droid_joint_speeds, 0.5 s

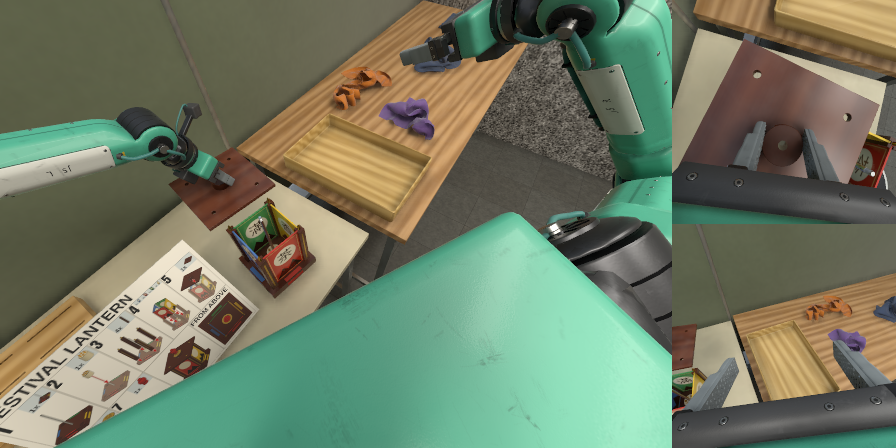R joints 17 71 22 142 -114 89 26, 469 -400 593, 85 1 -53, 14 -97 22, 110. L joints 94 24 -110 91 -92 47 13, 653 5 295, 23 -35 -91, -83 -55 0, 42. Torso joints 781. Base. Camera 117 -34 798, 47 -25 -84, -46 -89 0

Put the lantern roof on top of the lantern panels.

[0.00, 0.00, 0.00, 0.00, 0.00, 0.00, 0.00, 0.00, 0.01, 0.00, 0.00, 0.04, -0.02, 0.01, 0.05, 0.71, 0.000, 0.000, 0.000, 0.000]
